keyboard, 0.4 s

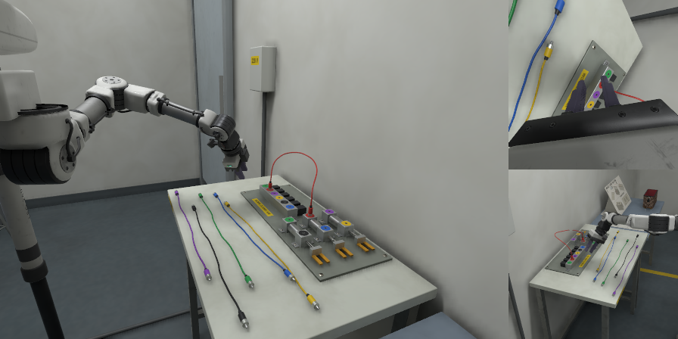R -38 352 982, 25 83 50, 22 -55 80, 28. Base. Camera 1335, 0 33 94, 100 -1 0

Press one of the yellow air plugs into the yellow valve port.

> a17 f6 s20 i7 e12 j21
